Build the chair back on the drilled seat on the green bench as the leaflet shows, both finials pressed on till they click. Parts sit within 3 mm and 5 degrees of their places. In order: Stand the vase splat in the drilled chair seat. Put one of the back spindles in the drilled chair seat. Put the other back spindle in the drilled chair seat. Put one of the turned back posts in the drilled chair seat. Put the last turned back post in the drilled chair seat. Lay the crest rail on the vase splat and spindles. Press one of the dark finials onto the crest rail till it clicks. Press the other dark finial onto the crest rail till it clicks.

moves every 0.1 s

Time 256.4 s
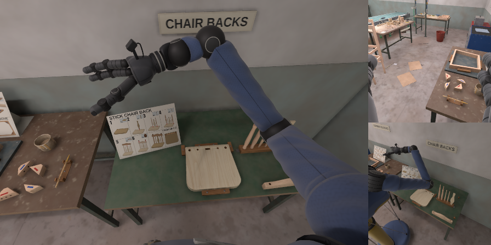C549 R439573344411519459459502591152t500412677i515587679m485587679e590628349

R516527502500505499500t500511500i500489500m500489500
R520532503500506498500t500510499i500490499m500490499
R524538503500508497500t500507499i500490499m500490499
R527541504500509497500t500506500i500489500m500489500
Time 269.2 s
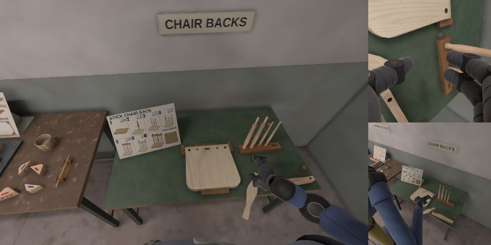C549 R589702347500575566511434575046t500465677i515533678m485533678e672627207

R497512483491487488500e515483520
R496512482491487489500e514484521
R496512482491487489500
R496513482491487490500
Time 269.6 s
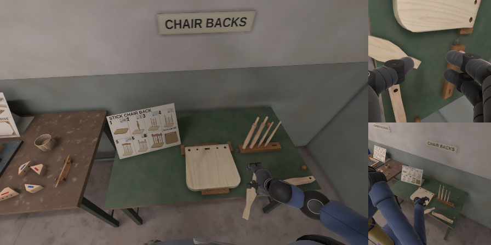C549 R588708340503582557485444581046t500465677i515533678m485533678e676622215

R496513483491486490500
R496513483490485491500
R496512483490485491500
R497512483490486491500
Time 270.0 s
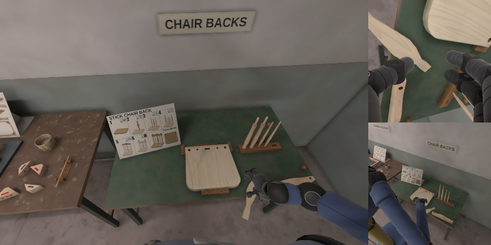C549 R587713333504588547461458582046t500465677i515533678m485533678e678621223

R496513482490486492500
R496513482490485493500
R496513483490485493500
R496513483490485493500
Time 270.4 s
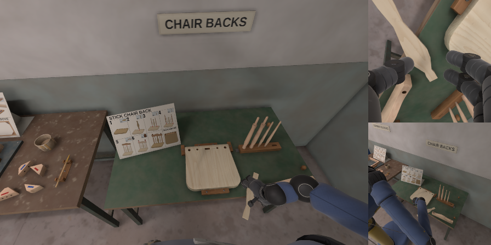C549 R586719326505593537440474575046t500465677i515533678m485533678e677624231

R496513483490484494500
R497513483490484494500
R496513483490485494500
R496512484491487495500
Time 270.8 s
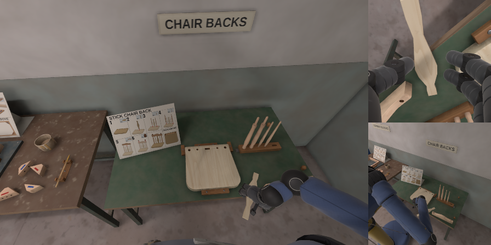C549 R585725319507596527424487563046t500465677i515533678m485533678e674629237

R496510487492488497500
R496508489493490497500e500499519
R497506491494492498500e503494523
R498504494495494498500e505493519
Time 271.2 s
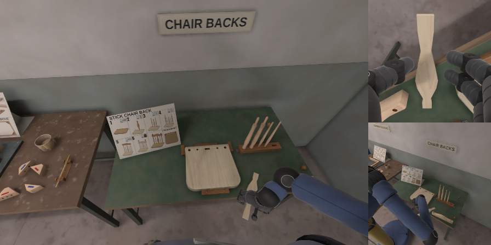C549 R584729314508598518413498549046t500465677i515533678m485533678e673630245

R498502495497496499500e504493512
hold
hold
hold
